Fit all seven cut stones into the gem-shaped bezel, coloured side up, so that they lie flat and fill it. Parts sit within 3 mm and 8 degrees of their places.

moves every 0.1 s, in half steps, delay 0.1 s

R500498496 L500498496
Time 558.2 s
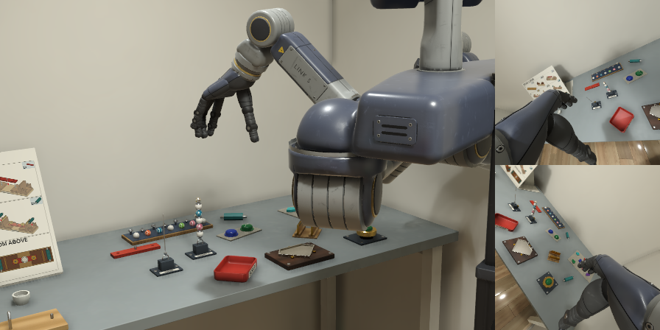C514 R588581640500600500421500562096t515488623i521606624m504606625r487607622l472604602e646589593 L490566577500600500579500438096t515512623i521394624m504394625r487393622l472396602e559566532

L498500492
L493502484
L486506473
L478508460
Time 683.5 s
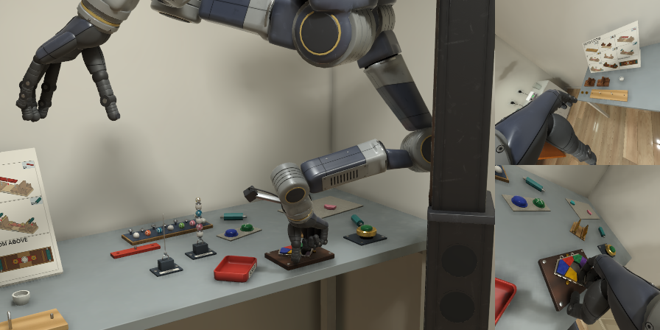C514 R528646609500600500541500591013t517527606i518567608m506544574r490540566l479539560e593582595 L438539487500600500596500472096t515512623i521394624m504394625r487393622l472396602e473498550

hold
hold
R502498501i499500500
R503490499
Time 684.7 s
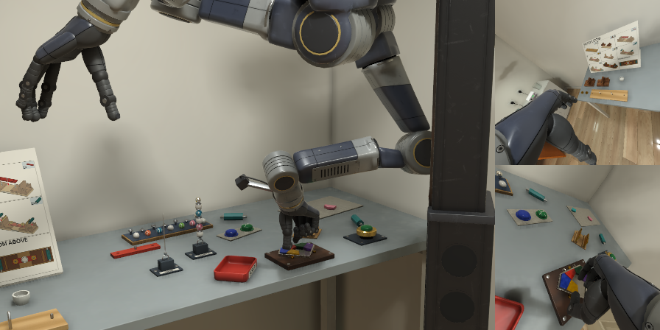C514 R523641615500600500541500591013t517527606i517567608m506544574r490540566l479539560e590583596 L438539487500600500596500472096t515512623i521394624m504394625r487393622l472396602e473498550

R502498501
hold
hold
hold
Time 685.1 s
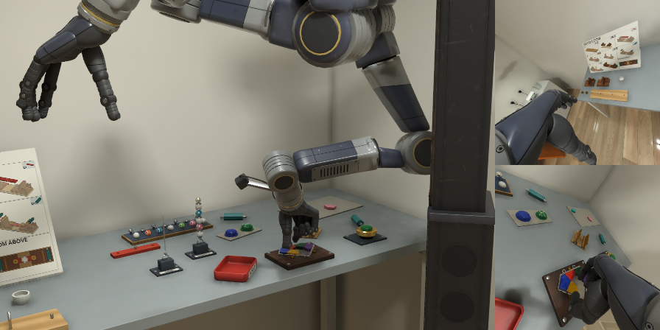C514 R523640615500600500541500591013t517527606i517567608m506544574r490540566l479539560e590583596 L438539487500600500596500472096t515512623i521394624m504394625r487393622l472396602e473498550

R502492501t499492501i499508500
R501482506t499491501i499509500
R501474522501494498500t499492500
R502470539501488498500
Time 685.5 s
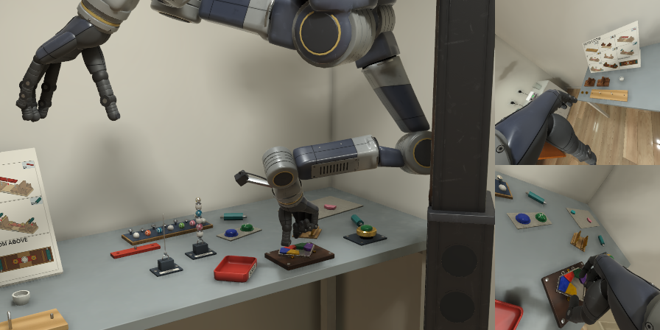C514 R523638616500600500541500591024t516520607i516574608m506544574r490540566l479539560e590583596 L438539487500600500596500472096t515512623i521394624m504394625r487393622l472396602e473498550

R502470558500480500500
R502472572499472502500
R507474584500466500500
R511476589502464501500
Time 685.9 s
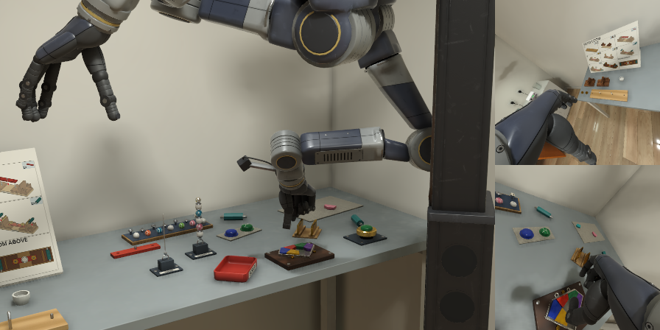C514 R523631630500600499524501597027t516518607i516576608m506544574r490540566l479539560e594581595 L438539487500600500596500472096t515512623i521394624m504394625r487393622l472396602e473498550

R514480588502462501500
R516486585502462501500
R520492583502462501500
R521494581500462500500
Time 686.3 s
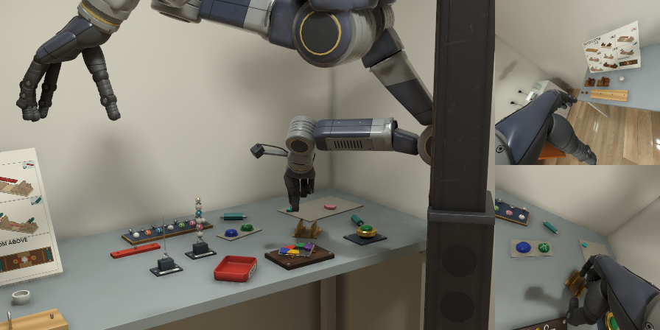C514 R526628649500600500496500600027t516518607i516576608m506544574r490540566l479539560e600577592 L438539487500600500596500472096t515512623i521394624m504394625r487393622l472396602e473498550

R523496580500464500500
R526498580502464501500
R528500576502462501500e509500524
R531504576502462501500
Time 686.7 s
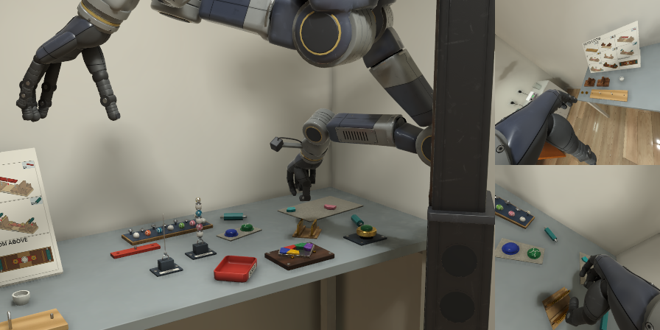C514 R531627667500600500468501595027t516518607i516576608m506544574r490540566l479539560e601576592 L438539487500600500596500472096t515512623i521394624m504394625r487393622l472396602e473498550

R535506576502462501500
R537508577500462500500
R540512576500464500500e523492569
R543514576502464501500
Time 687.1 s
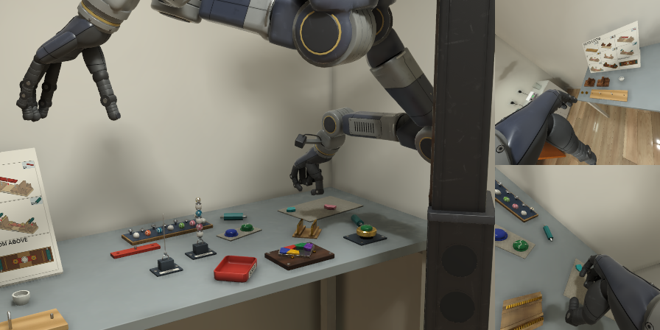C514 R538629683501600499442501581027t516518607i516576608m506544574r490540566l479539560e604577602 L438539487500600500596500472096t515512623i521394624m504394625r487393622l472396602e473498550

R546518578502462501500
R549522577502464501500
R548524570502468501500
R545526561501472503500
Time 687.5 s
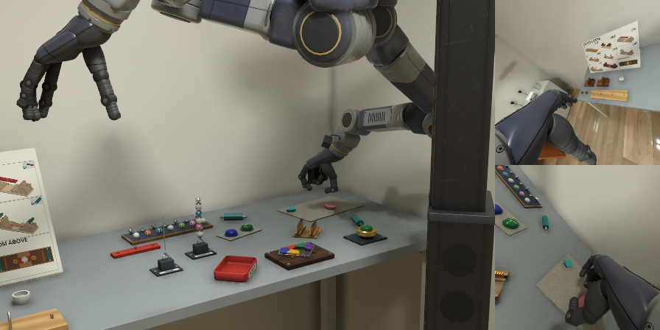C514 R548634700501600499422501563027t516518607i516576608m506544574r490540566l479539560e612570621 L438539488500600500596500472096t515512623i521394624m504394625r487393622l472396602e473498550

R537524546501480503500
R528522531502488501500
R518522516
R510518506
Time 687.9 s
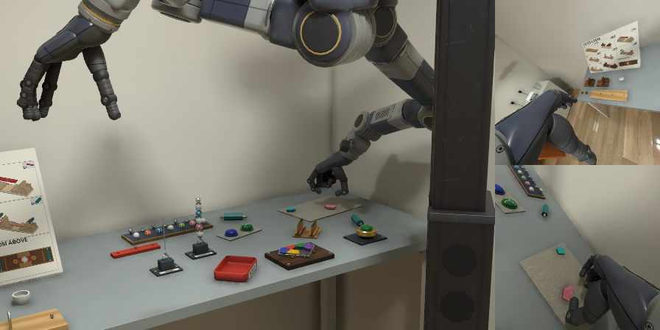C514 R556639710500600500415500552027t516518607i516576608m506544574r490540566l479539560e612566632 L438539488500600500596500472096t515512623i521394624m504394625r487393622l472396602e473498550

R504512500
R503508499
hold
R501500498
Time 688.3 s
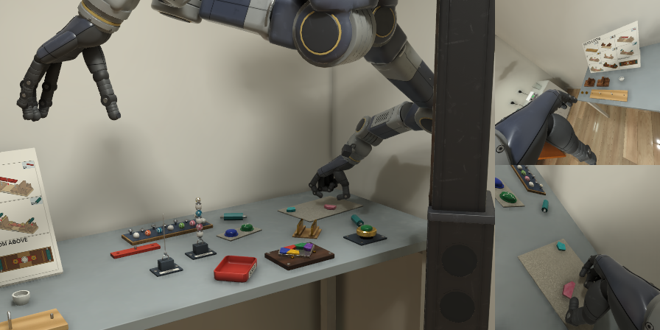C514 R556642711500600500415500552027t516518607i516576608m506544574r490540566l479539560e610567633 L438539488500600500596500472096t515512623i521394624m504394625r487393622l472396602e473498550

R501500498
hold
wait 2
R502498497500498500500
hold
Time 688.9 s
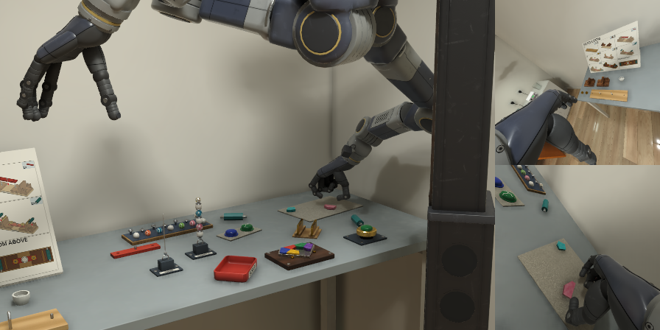C514 R556642711500600500414500552027t516518607i516576608m506544574r490540566l479539560e610567633 L438539488500600500596500472096t515512623i521394624m504394625r487393622l472396602e473498550

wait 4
R500498496
hold
hold
hold
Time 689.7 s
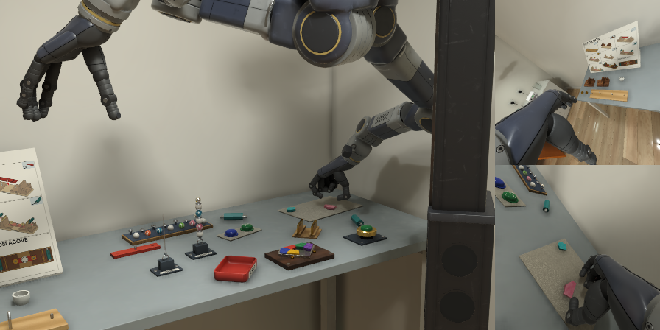C514 R556642711500600500414500551027t516518607i516576608m506544574r490540566l479539560e610567633 L438539488500600500596500472096t515512623i521394624m504394625r487393622l472396602e473498550

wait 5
R501504498
R501510498
R502520497
R502526497
R501522498
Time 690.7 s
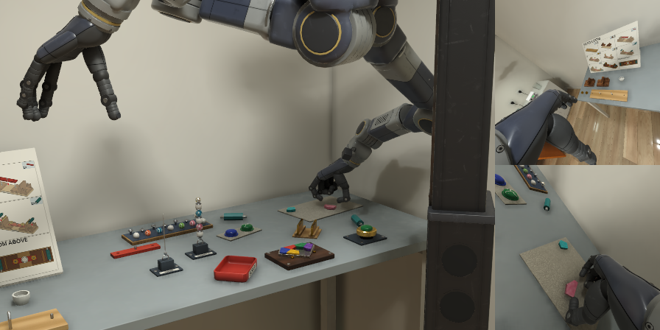C514 R557645710500600500414500551027t516518607i516576608m506544574r490540566l479539560e609568633 L438539488500600500596500472096t515512623i521394624m504394625r487393622l472396602e473498550

R501514498
R501508498
R501504498
hold
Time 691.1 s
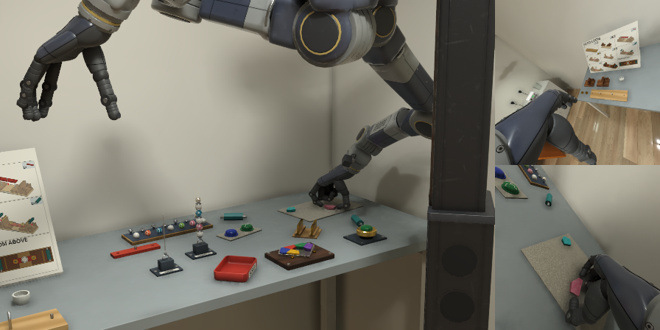C514 R556649711500600500414500551027t516518607i516576608m506544574r490540566l479539560e608569634 L438539488500600500596500472096t515512623i521394624m504394625r487393622l472396602e473498550

hold
Rt500505500i500496500
Ri501495500
hold
Rt501502500i501495501
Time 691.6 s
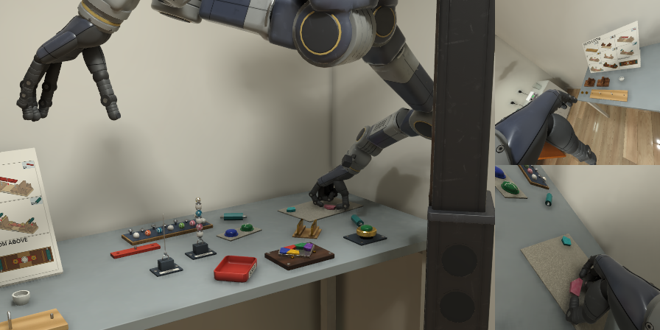C514 R556649711500600500414500551022t516521607i517573607m506544574r490540566l479539560e607569634 L438539488500600500596500472096t515512623i521394624m504394625r487393622l472396602e473498550

Ri500495501
hold
Rt500499499i500499499
Rt499502499i500497499m500500498r500500498l500500498
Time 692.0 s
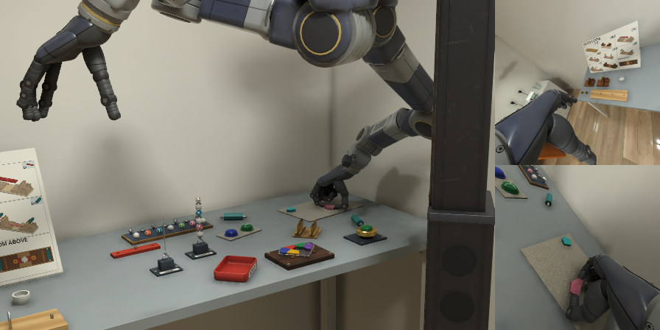C514 R556649711500600500414500551019t517522607i517568608m506544574r490540566l479539560e607569634 L438539488500600500596500472096t515512623i521394624m504394625r487393622l472396602e473498550

Rm500500497r500500497l501500497
R501496498t500504499i501496499m500500497
R501492498m500500497r500500497l501501497
R501488498t500503499i501495499m500500497r500500497
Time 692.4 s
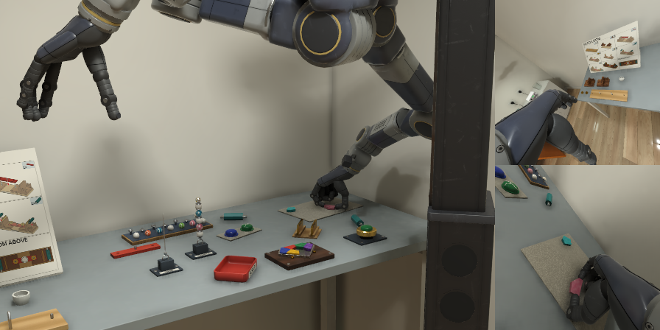C514 R556649710500600500414500551018t517523606i517568607m506544572r490540563l479539557e608569634 L438539488500600500596500472096t515512623i521394624m504394625r487393622l472396602e473498550

R501486498m500500497l500500498
R501488498m500500497r500500497l500500498
R501492498
Rm500500497r500501498l500501498
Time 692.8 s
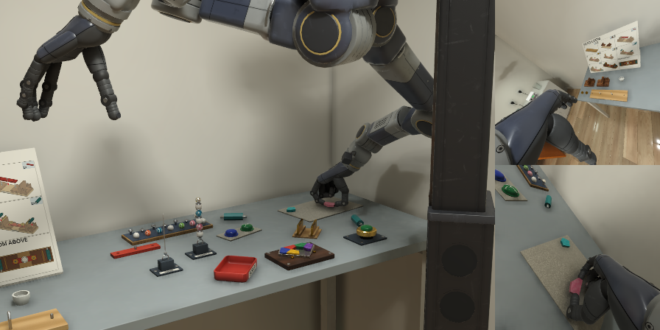C514 R556647710500600500414500551017t517524607i517568608m506544568r490540560l479539554e609569633 L438539488500600500596500472096t515512623i521394624m504394625r487393622l472396602e473498550

hold
hold
Rr500501499l500501499
Re511486509
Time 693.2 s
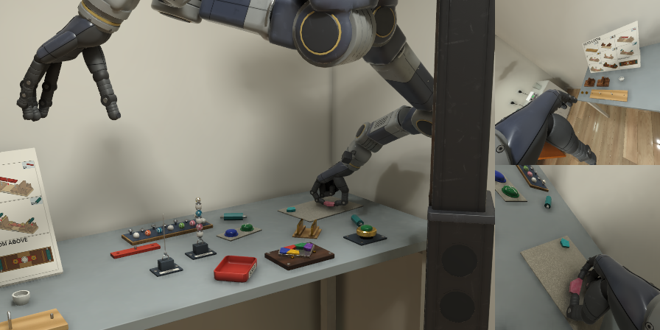C514 R556646710500600500414500551017t517524607i517568608m506544565r490541558l478540553e609569633 L438539488500600500596500472096t515512623i521394624m504394625r487393622l472396602e473498550

Re518476516
R501494498e517476515
R501486498e513482506
R500474493500502500500
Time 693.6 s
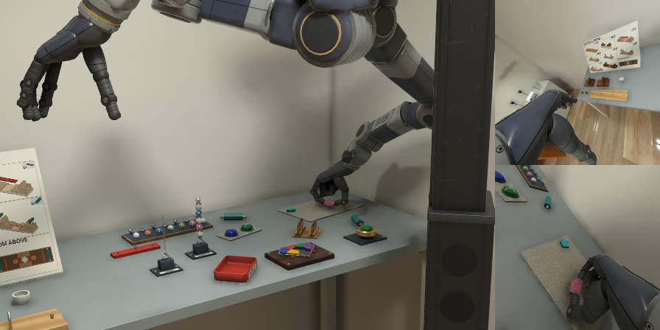C514 R556646710500600500414500551017t517524607i517568608m506544565r490542557l478541552e611565636 L438539488500600500596500472096t515512623i521394624m504394625r487393622l472396602e473498550

R499462483500508500500
R496454469500514500500
R489450449500522500500
R483452428500528500500
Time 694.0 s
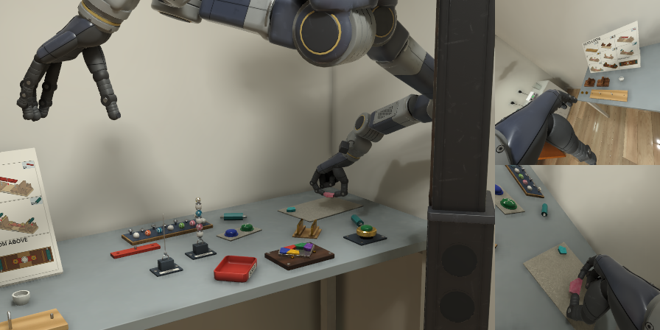C514 R555637706500600500418500558017t517524607i517568608m506544565r490542557l478541552e616561633 L438539488500600500596500472096t515512623i521394624m504394625r487393622l472396602e473498550

R479458412500534500500e513514407
R477464404500538500500e486540381
R476472405500538500500
R477480408500538500500
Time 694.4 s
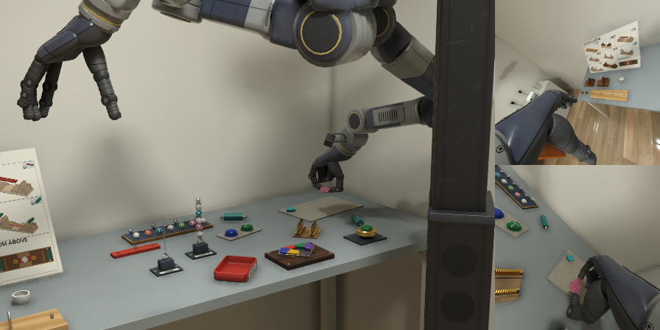C514 R551629687500600500436500577017t517524607i517568608m506544565r490542557l478541552e619564612 L438539488500600500596500472096t515512623i521394624m504394625r487393622l472396602e473498550

R479486409498538499500
R479492409498538499500
R479498409498538499500
R479502412497538501500e479484431
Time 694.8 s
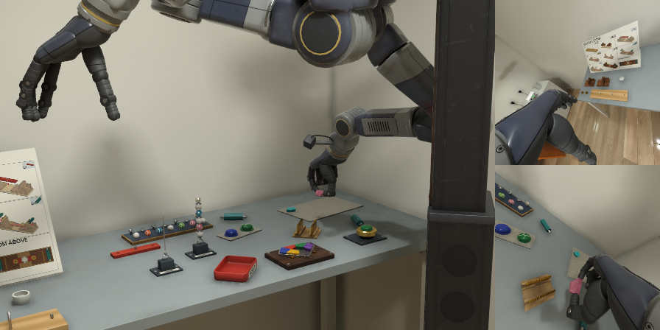C514 R545626667500600501461499592017t517524607i517568608m506544565r490542557l478541552e609569586 L438539487500600500596500472096t515512623i521394624m504394625r487393622l472396602e473498550

R480508410497538501500e503476462
R480512407498538499500e510480480
R477514408500538500500e504490490
R478520406500538500500e498502499
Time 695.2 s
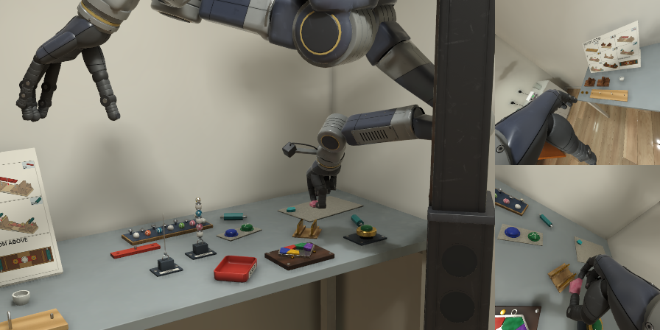C514 R540628647500600500489500599017t517524607i517568608m506544565r490542557l478541552e607565575 L438539487500600500596500472096t515512623i521394624m504394625r487393622l472396602e473498550

R477526404500538500500e489512503
R475530407499536502500e481522507
R479532416499530502500e477526511
R484532431500524500500e476526516
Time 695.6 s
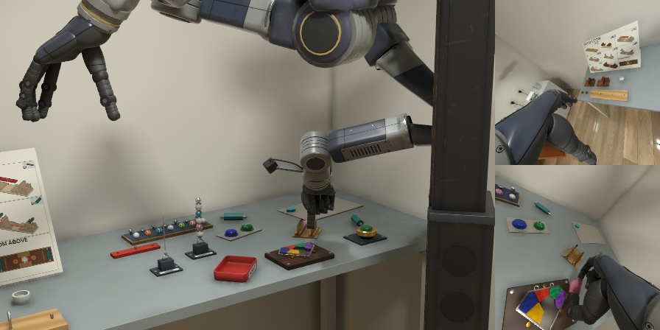C514 R535634626500600501517499599017t517524607i517568608m506544565r490542557l478541552e605567576 L438539487500600500596500472096t515512623i521394624m504394625r487393622l472396602e473498550

R488530448498516499500e479520511
R492528464497508501500
R496524479499504502500
R500518488
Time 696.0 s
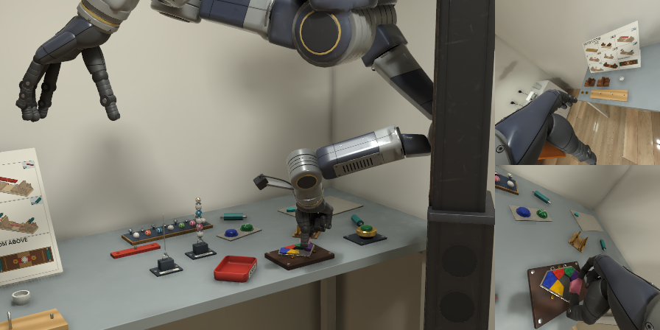C514 R532640616500600501527499596017t517524607i517568608m506544565r490542557l478541552e601571578 L438539487500600500596500472096t515512623i521394624m504394625r487393622l472396602e473498550

R500512496
R503508499
R502504501498500499500
R502502501
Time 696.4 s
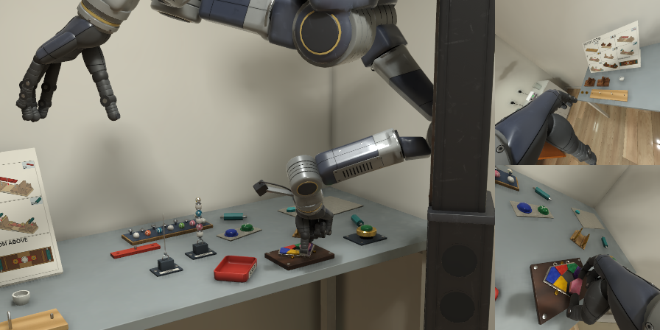C514 R532643615500600501528499596017t517524607i517568608m506544565r490542557l478541552e600571578 L438539487500600500596500472096t515512623i521394624m504394625r487393622l472396602e473498550

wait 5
R502500501
hold
hold
R502500501
hold
hold
hold
hold
R502498501510500499500t500502499i501494497m500501499
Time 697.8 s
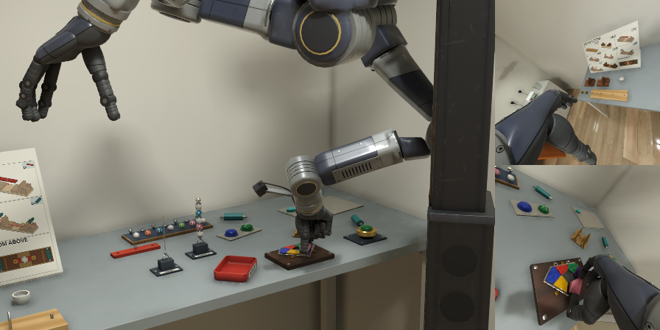C514 R532643615501600500528500596017t517524607i517568608m506544565r490542557l478541552e600572578 L438539487500600500596500472096t515512623i521394624m504394625r487393622l472396602e473498550

R502500501518498497500
R503504499514498497500
R501506498
R502506501
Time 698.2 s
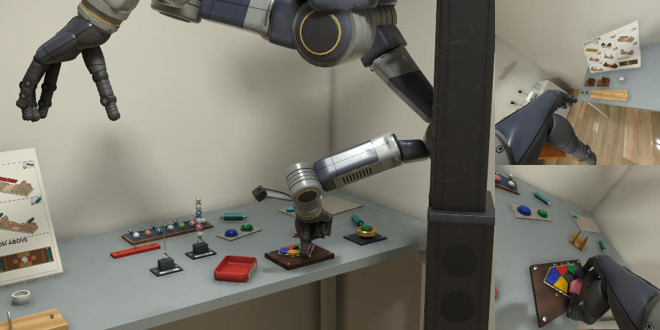C514 R532643615502600509527491596018t517524607i518568608m506545564r490542557l478541552e599573579 L438539487500600500596500472096t515512623i521394624m504394625r487393622l472396602e473498550

R502506501t499502499i500496498
Rt500501500i500498500
R503500499t500499500i500501500
Rt500497500i500502500
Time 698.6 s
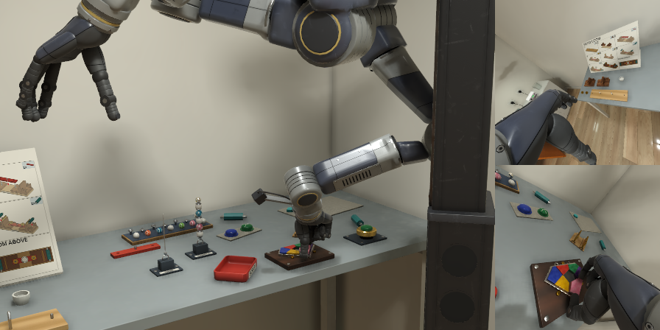C514 R532645615502600509527491596018t517524607i517568608m506545564r490542557l478541552e598573579 L438539487500600500596500472096t515512623i521394624m504394625r487393622l472396602e473498550

Rt500496500i500503500
Ri500503500
Rt500499500i500503500m500499503r500500502l500500502
Rm500499505r500500504l500500503
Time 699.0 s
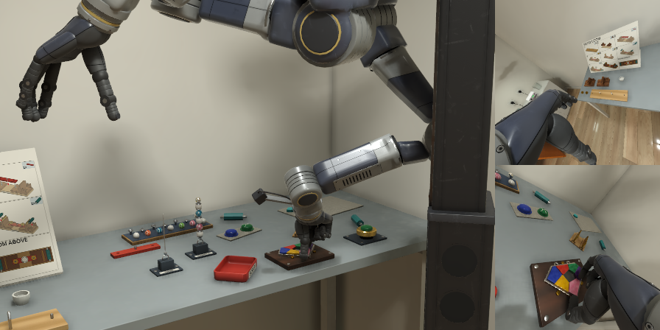C514 R532645615502600509527491596023t517520607i517571608m506545564r490542557l478541552e599573579 L438539487500600500596500472096t515512623i521394624m504394625r487393622l472396602e473498550

Rt499501499m500499507r500499503l500500503
Rm500500506l501498505
Ri499500500m500500505r500500502l501498503
Rr500500502l501499503
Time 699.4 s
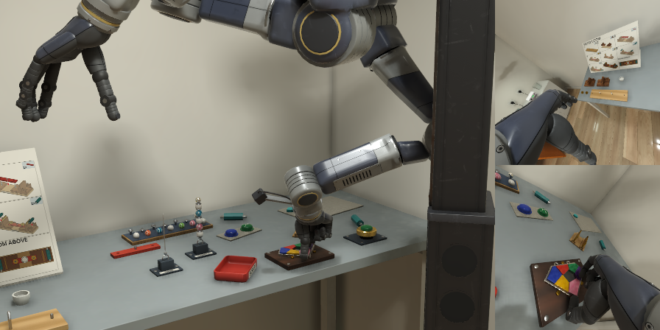C514 R532645615502600509527491596023t516520606i517573608m506544571r490541561l478541556e599573579 L438539487500600500596500472096t515512623i521394624m504394625r487393622l472396602e473498550

Rr500500502
Rr500500502l500500502
R502494501r500500502
R500488500r500500502
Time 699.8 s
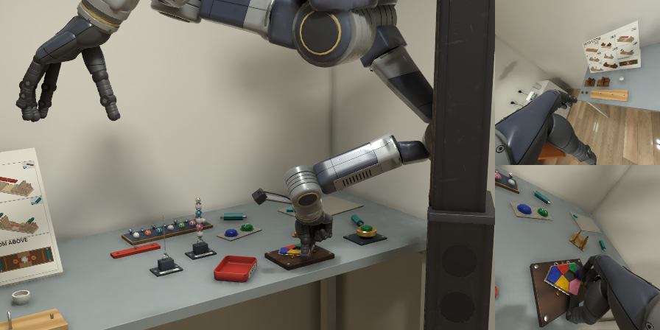C514 R532644615502600509527491596023t516521606i516573608m506544574r490541564l479539559e599573579 L438539487500600500596500472096t515512623i521394624m504394625r487393622l472396602e473498550

R495490497497500501500
R487496494492500502500r500499501
R483498494492500502500r500499501
R481500493493500503500
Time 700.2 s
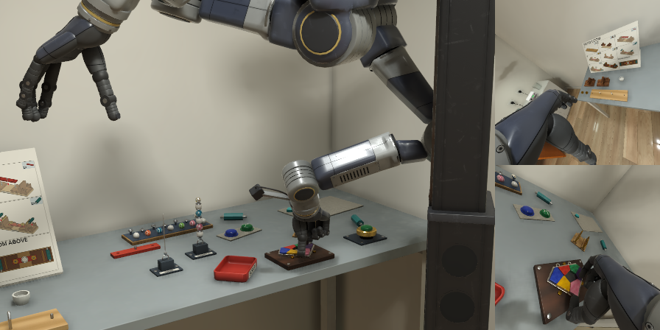C514 R529643614501600505527495596023t516521606i516573608m506544574r490540565l479539560e598573579 L438539487500600500596500472096t515512623i521394624m504394625r487393622l472396602e473498550

R484502492493500503500
R485504491492500502500
R491508495
R498510499
